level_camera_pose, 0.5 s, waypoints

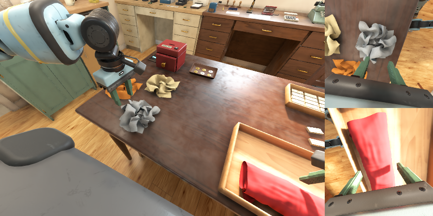R 350 361 12, -1 100 1, 50 -1 86, 96. L -137 306 308, 0 100 0, -54 -1 -84, 50. Base. Head 25 50. Camera 423, 0 77 64, 100 0 0
R588590253499600501550499586096 L466576327500600500446499416050 B500500500 E500500

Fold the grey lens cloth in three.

R579584257499600501543499590086
